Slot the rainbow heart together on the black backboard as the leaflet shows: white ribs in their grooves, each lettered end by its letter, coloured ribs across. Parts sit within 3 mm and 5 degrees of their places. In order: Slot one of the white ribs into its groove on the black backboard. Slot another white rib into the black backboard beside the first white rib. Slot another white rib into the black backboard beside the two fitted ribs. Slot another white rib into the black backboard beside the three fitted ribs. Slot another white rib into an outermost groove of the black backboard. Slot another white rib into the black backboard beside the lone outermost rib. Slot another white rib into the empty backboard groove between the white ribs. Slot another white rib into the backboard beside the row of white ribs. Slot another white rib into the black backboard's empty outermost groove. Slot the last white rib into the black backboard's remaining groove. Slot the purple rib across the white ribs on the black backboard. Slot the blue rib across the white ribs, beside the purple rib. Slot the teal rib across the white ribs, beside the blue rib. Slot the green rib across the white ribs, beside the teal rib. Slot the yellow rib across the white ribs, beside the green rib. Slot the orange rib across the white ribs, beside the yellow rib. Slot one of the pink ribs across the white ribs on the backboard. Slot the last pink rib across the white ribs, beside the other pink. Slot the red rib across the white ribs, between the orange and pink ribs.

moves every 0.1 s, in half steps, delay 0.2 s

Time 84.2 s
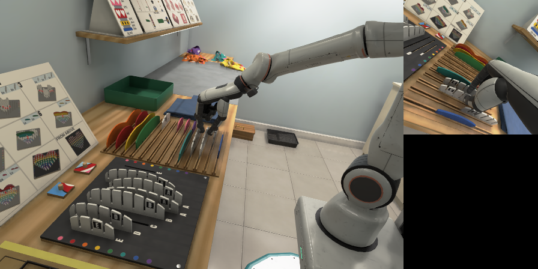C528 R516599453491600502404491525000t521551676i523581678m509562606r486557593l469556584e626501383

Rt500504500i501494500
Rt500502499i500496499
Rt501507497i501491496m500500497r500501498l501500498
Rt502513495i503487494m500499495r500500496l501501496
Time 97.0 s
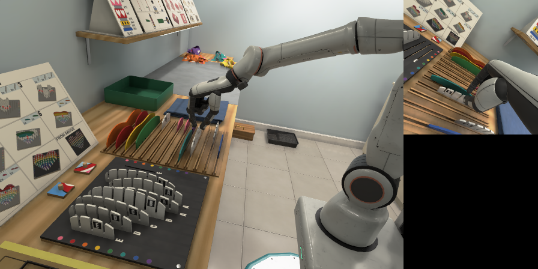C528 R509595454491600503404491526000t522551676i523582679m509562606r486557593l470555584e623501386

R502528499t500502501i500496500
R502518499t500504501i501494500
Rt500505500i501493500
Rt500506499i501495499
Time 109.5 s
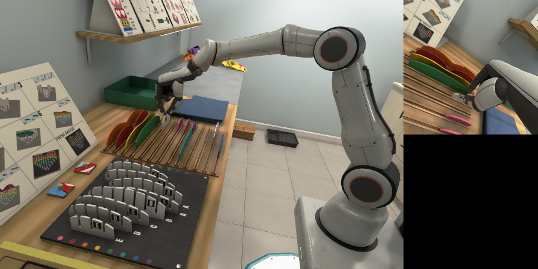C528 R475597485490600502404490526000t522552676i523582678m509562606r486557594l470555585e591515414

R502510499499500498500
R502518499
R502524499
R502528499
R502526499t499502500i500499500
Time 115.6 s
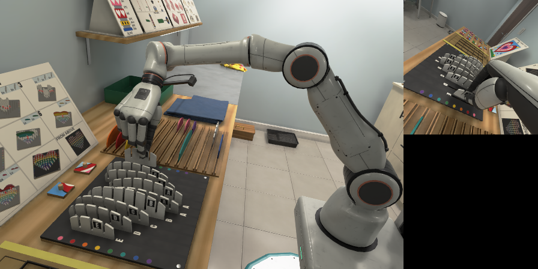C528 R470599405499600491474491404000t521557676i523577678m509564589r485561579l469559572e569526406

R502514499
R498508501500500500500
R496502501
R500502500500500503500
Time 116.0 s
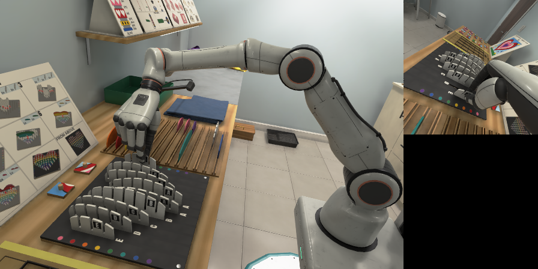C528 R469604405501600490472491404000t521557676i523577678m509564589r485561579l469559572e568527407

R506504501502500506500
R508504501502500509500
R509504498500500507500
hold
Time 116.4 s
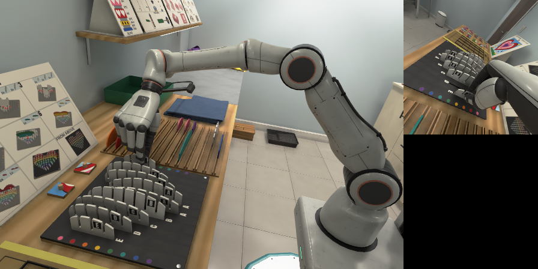C528 R469605405498600491473491404000t521557676i523577678m509564589r485561579l469559572e568527407

hold
hold
Rt501507498i501493498
R502496499t499500500i500499500
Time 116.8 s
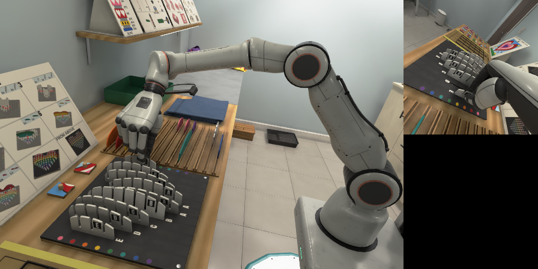C528 R470605405496600491473490404000t521557676i523577678m509564589r485561579l469559572e570525406

Rt500499500i500501500
R501496502t500499500i500502500
R501494502t501499500
R503492500
R502486499
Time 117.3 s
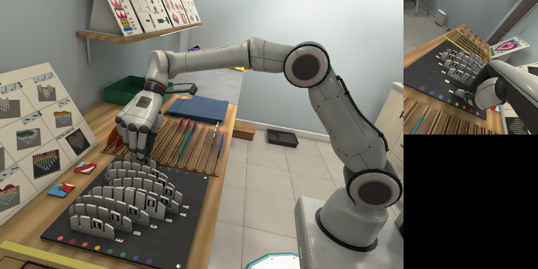C528 R470605405496600491473490404000t521555676i523579678m509564589r485561579l469559572e570525406

R502484499
R503488500
Rr501500500l499500500
hold
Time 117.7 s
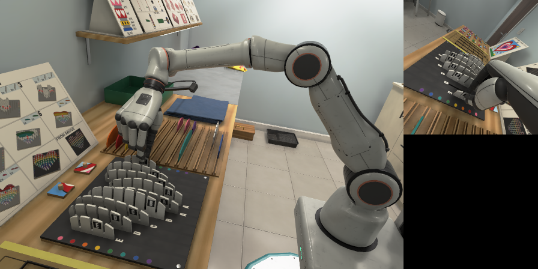C528 R470603405496600491473490404000t522554676i523579678m509564589r485561579l469559572e570525406

hold
R500472500
R502446503500502500500r499500500l501500500
R515436513500512500500t500499500m500500503r499499502l502499503
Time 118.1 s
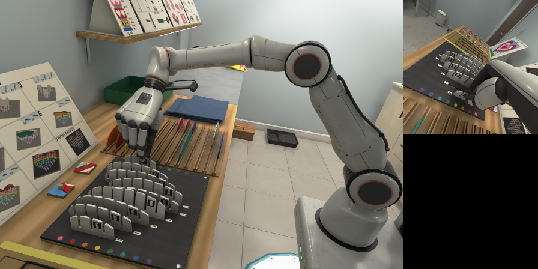C528 R470602405496600491473490404000t522554676i523579678m509564589r486561579l468559572e570525406

R528446526500524500500t500498500i500502500m500496506r500495505l501499504
R539462541500532500500m500500507r500498508l502496506
R548480549500534500500t500498500m500497507r500499505l501498507
R551490554500536500500i499501500m499500509r500500504l500500505
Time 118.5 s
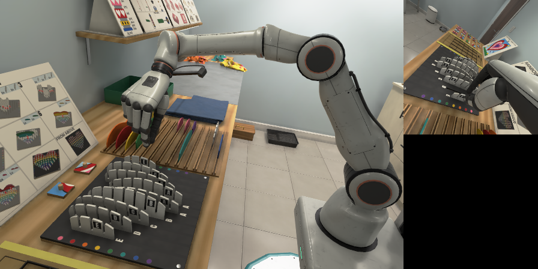C528 R473590409495600492461490408000t522553676i523580678m510561594r486557583l469558576e577520405

R551492554500536500500r500500503l501500505
R551494554502536499500m499502505r500500503l501500502
R550496552502534499500r500500503l501500502
R550498552502534499500r500500503l500500502
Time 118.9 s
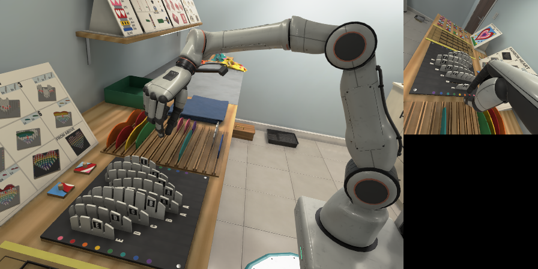C528 R483588420493599492440490420000t521552676i523581678m509561603r486557589l469556582e591511404

R550498552502534499500m500500501r500500503
R550498552502534499500
R551498554502536499500
R550498552503536500500
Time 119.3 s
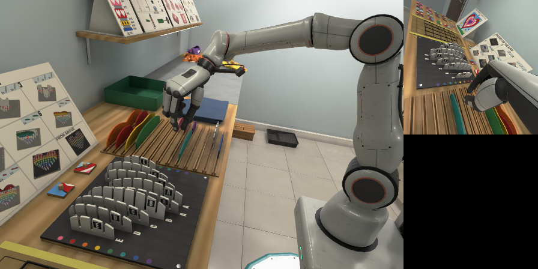C528 R495588433492600494419490442000t522552676i523582678m509562605r486557593l469556585e603506400

R550498552503534500500
R550498552502534499500
R550500552502536499500
R550500552502536499500
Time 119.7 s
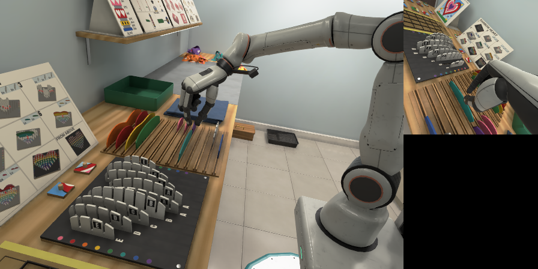C528 R505588445490599497406490466000t522552676i523582678m509562605r486557593l469556585e613503395

R550500552502534499500
R547502552502534499500
R547506552502536499500
R547510552502534499500
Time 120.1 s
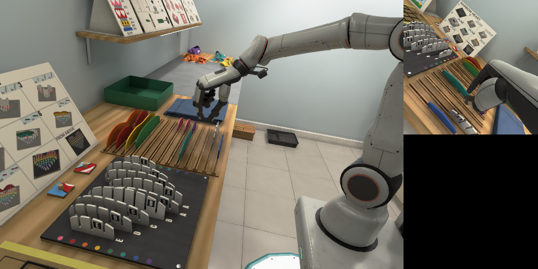C528 R516588457490599499401490493000t522552676i523582678m509562605r486557593l469556585e620502390

R547516547503532498500
R534526534503528498500
R517528519502520499500
R507518510502510499500
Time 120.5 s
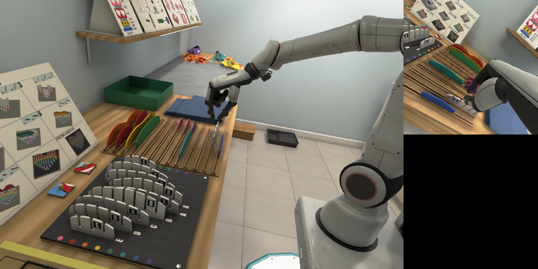C528 R526591468490599501402490519000t522552676i523582678m509562605r486557593l469556585e623501387

hold
R500500497
R500500497502500499500
hold
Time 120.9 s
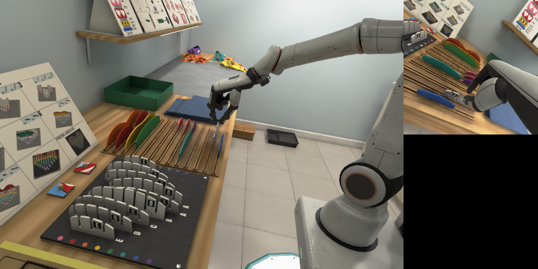C528 R528594470490599502404490526000t522552676i523582678m509562605r486557593l469556585e624501386

hold
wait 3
R499500498
hold
R500500500
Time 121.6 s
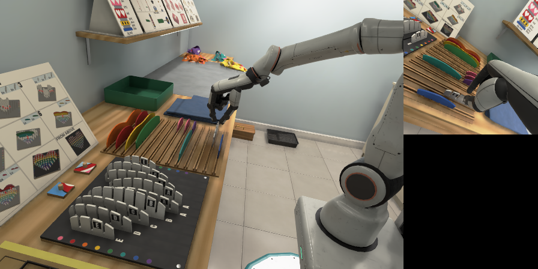C528 R528595470491600503404490526000t522552676i523582678m509562605r486557593l469556585e624501386

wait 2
R500506500
R500514500
R500522500
R502524499
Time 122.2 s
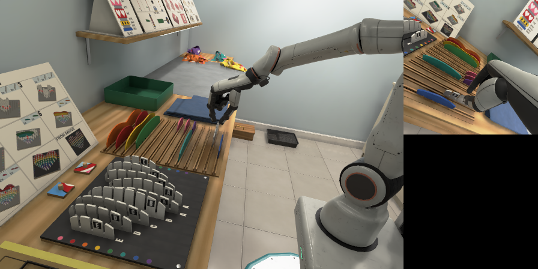C528 R528595470491600503404490526000t522552676i523582678m509562605r486557593l469556585e624501386

R502526499
R500526500t500502500i500498500
R500518500t500504500i501496500
R502506499
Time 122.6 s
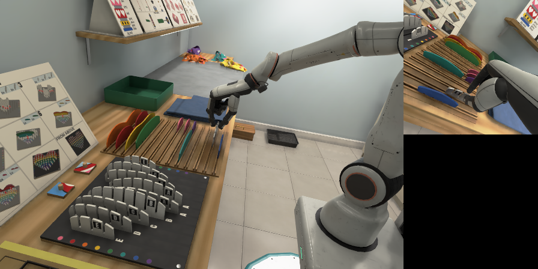C528 R528601470491600503404490525000t522552676i523582678m509562605r486557593l469556585e623502388

R502500499t500504500i501496500
Rt500501500
Rt500504498i500495498m500500499r500500499l501500499
Rt501509497i501490496m500499495r500500496l501500496
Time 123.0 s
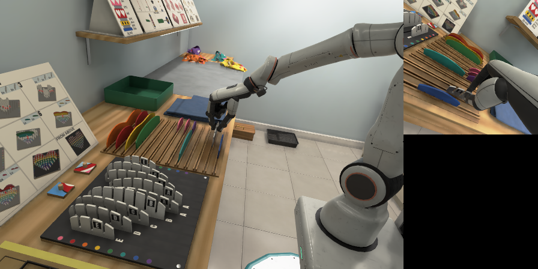C528 R528603470491600502404490526000t522555676i523578678m509562605r486557593l469556585e622502389

Rt501514495i502487495
Rm500500495r500500496l501501496
Rm500500495r500500496l501501496
Rr500501496
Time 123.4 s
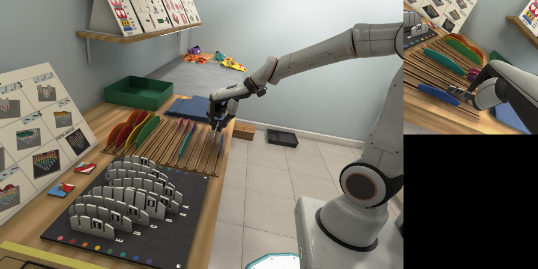C528 R528603470491600503404490526000t522556676i523576678m509562602r486557591l470556583e622502389

R500494500m500500496r500501496l500501497
R500472500m500500496r500501496l500501497
R502446499
R502422499m500500496r499501496l500501497
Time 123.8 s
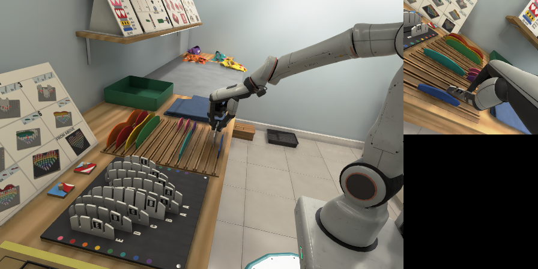C528 R528603470491600503404490526000t522557676i523576678m509562596r486558585l470557578e622502388

R499410498500498500500
R485422484499484498500m500501497r499502498l500501497
R472444466499470498500
R461468452500466500500m500502498r500502499
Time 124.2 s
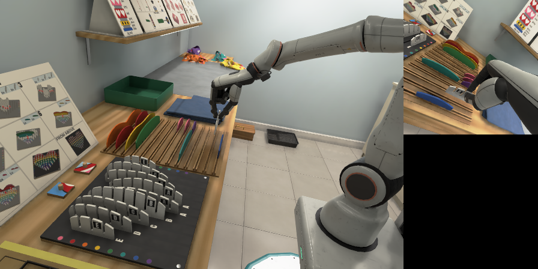C528 R527588470490599503404490525000t521557676i523576678m509562592r486558581l469559574e625501384

R455482444498464501500
R452490441498464501500
R449494441498464501500
R452496441498464501500
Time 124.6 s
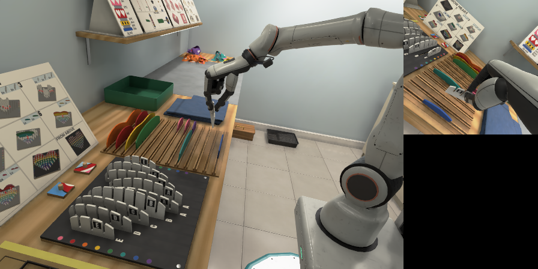C528 R521579462490600502401490505000t521557676i523576678m509564590r486560580l469559572e624501386

R451500439496462501500
R451500439496464501500
R449500441497464502500
R452500441497464502500
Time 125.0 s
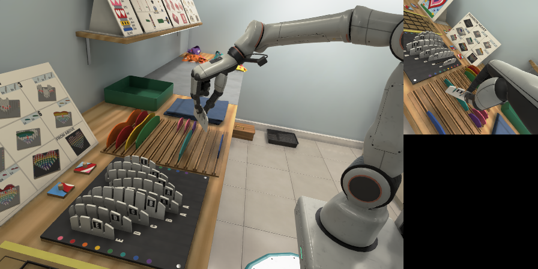C528 R509578447491600498404491474000t521557676i523576678m509564589r486560580l469559572e618502391

R452502441498464501500
R451500439498464501500
R452500441497466502500
R452500441497464502500
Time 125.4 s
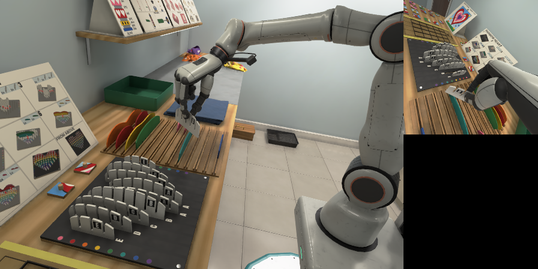C528 R499578436491600496413491452000t521557676i523576678m509564589r486560580l469559572e610504396

R451500442497464502500
R451500442498466501500
R453502443498466501500
R454502440497464502500
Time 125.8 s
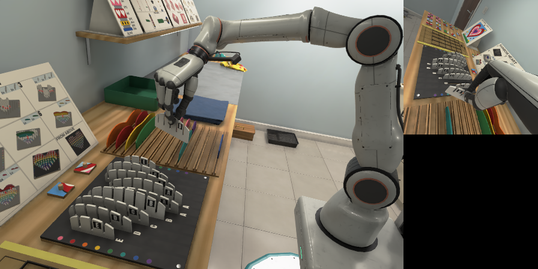C528 R489578422492599493429490430000t521557676i523576678m509564589r486560580l469559572e599507400

R452506441496466501500
R452510441497466500500
R456520446498466501500
R470538460498472501500
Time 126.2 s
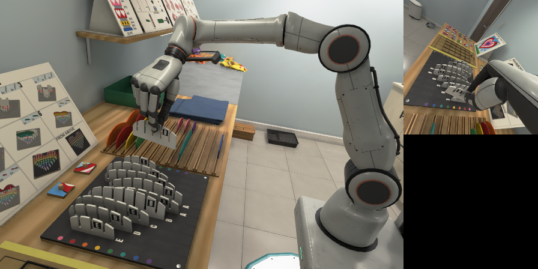C528 R478579409494599491450489414000t521557676i523576678m509564589r486560580l469559572e584514403

R482556476498480501500
R493554490498490501500
R499542498
R503522500
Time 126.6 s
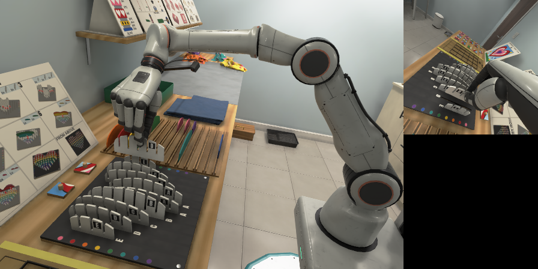C528 R469588399497599490473489404000t521557676i523576678m509564589r486560580l469559572e572523403

hold
hold
hold
hold
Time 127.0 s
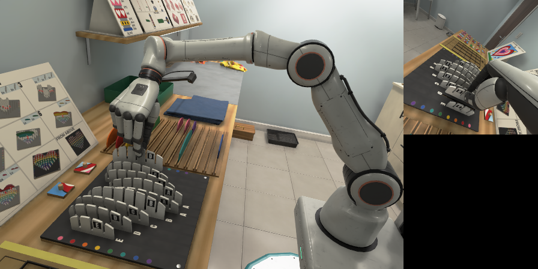C528 R469594398497599489474489404000t521557676i523576678m509564589r486560580l469559572e571524404

hold
R504498502
R504496502
hold
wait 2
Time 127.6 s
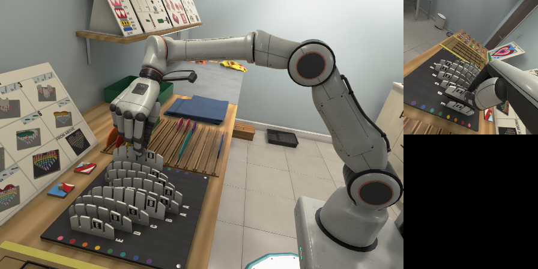C528 R469593398496599489474489404000t521557676i523576678m509564589r486560580l469559572e571523404

R500512500499500498500
R500524500498502497500
R500530500
R500524500499502498500t502513496
R500520500
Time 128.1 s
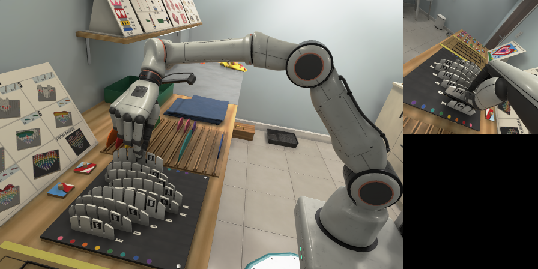C528 R468596398498599488473488404000t521557676i523576678m509564589r486560580l469559572e570524404

R501514502
R498508501
R496502501
R500500500
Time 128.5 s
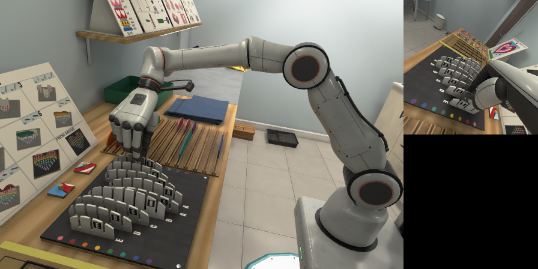C528 R468601398499599488473488405000t522557676i523576678m509564589r486560580l469559572e569526404

R504502499501500504500
R507502500
R507502500501500504500
hold
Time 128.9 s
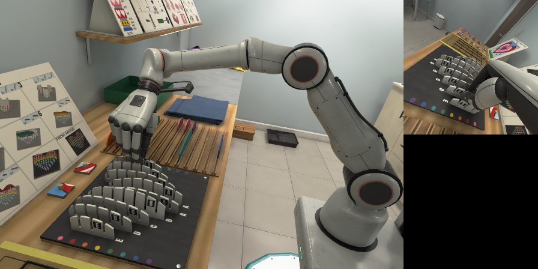C528 R468602398498599488473488405000t522557676i523576678m509564589r486560580l469559572e569525404

hold
hold
Rt502509497i502491497
Rt500503499i500497499
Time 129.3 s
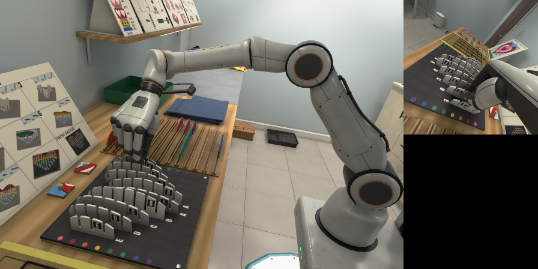C528 R468603398496599488473488405000t522557676i523576678m509564589r486560580l469559572e570524404

R503496500t500499500i500501500
Rt500499500
Rt500498500i500502500
hold
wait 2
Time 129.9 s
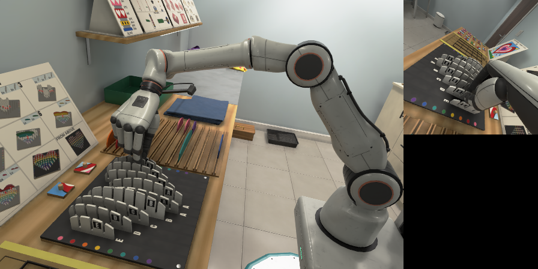C528 R468602398496599488473488405000t521554676i524578678m509564589r486560580l469559572e570524404

Rt500499500i499502500m500497505r500500504l501498505
Rt500498500m500499505r500498505l500498505
Rm500500508r500497510l501497508
R503494500i500501500m500500505r500498507l500499505
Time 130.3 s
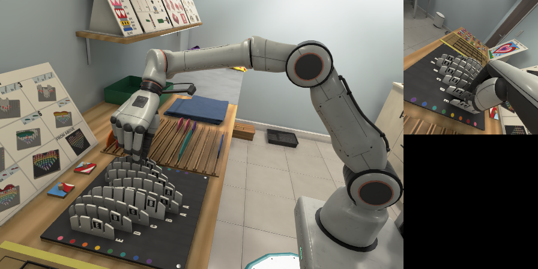C528 R468602398496599488473488405000t521553676i523580678m509562592r486560582l469558575e570524404

R503492500m500500503r500500505l500500504
R500486500m500498506r500500503l501500502
R500484500r500500503l501500502
Rt500499501m500499505l501500502
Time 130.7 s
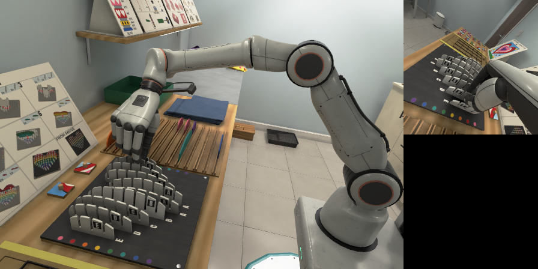C528 R468602398496599488473488405000t521552676i523581678m509563598r486558590l469556581e570524404

Rm500501503r500499502l500500502
R503498500l500499502
hold
R503494500
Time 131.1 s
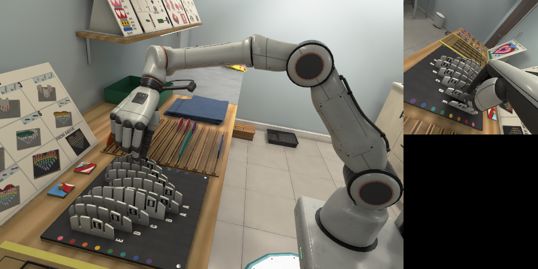C528 R468600398496599488473488405000t521551677i523581678m509562605r486557594l470556584e570524404

R501472502500502500500
R504448505500506500500
R515446526500518500500
R525462549500530500500
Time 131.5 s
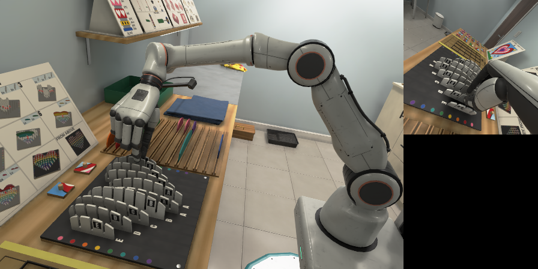C528 R468598398496599488472488405000t521551677i523581678m509562605r486557594l469555585e571524404

R532476564500536500500
R534484567502536499500
R535490569503536500500
R534494567503536500500
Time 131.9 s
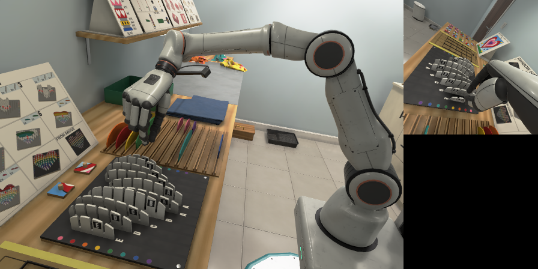C528 R473589409494599489451488414000t521551677i523581678m509562605r486557594l469555585e580517404

R534496567502536499500
R534498567502534499500
R535498569503534500500
R534498567503536500500
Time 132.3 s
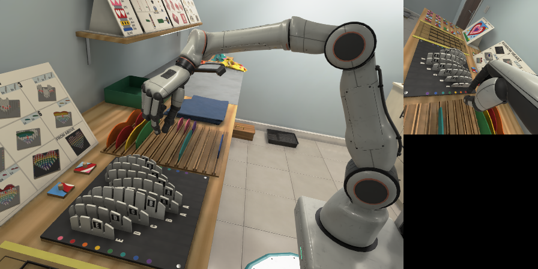C528 R480588425492599492429488430000t521551677i523581678m509562605r486557594l469555585e591511404

R534498567502536499500
R534498567502536499500
R534498567503536500500
R534498567503534500500
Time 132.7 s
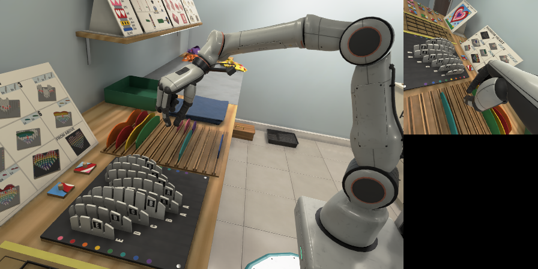C528 R486588438491599494415489449000t521551677i523581678m509562605r486557594l469555585e599508403

R534498567502534499500
R534498567503536498500
R533500566503536498500
R531502567502536499500
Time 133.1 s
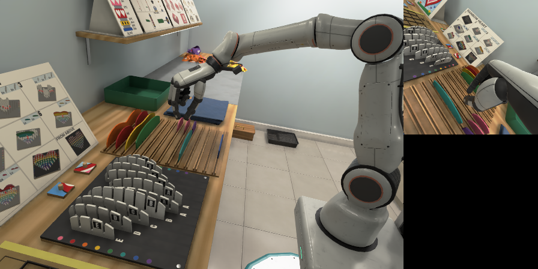C528 R494588453489599496404489474000t521551677i523581678m509562605r486557594l469555585e605506402

R531504567502534499500
R533508566503536498500
R530518562503536498500
R527528555504534499500
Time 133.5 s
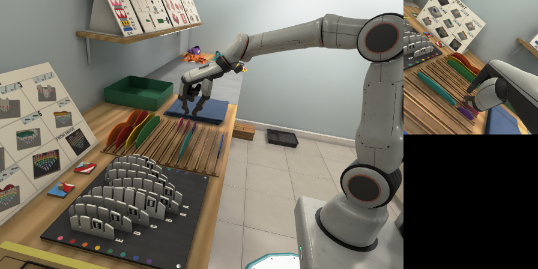C528 R501589471490599499401490505000t521551677i523581678m509562605r486557594l469555585e609505401

R516538533503522500500
R507540510503510500500
R503526500
hold
